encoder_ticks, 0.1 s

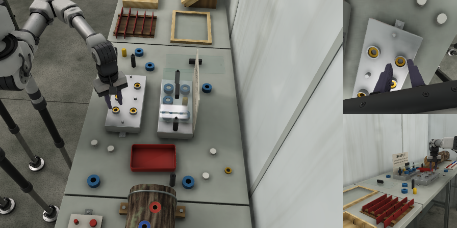R joints -106 94 88 142 85 81 5, 506 158 87, 9 -8 -99, -65 -76 0, 32. Torso joints 630. Base. Camera 926 -484 968, -18 60 -78, 94 33 4
836,3118,3046,3661,3015,2973,2104,32,630,0,0,2048

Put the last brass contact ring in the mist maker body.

836,3118,3047,3660,3016,2973,2106,32,630,0,2,2048
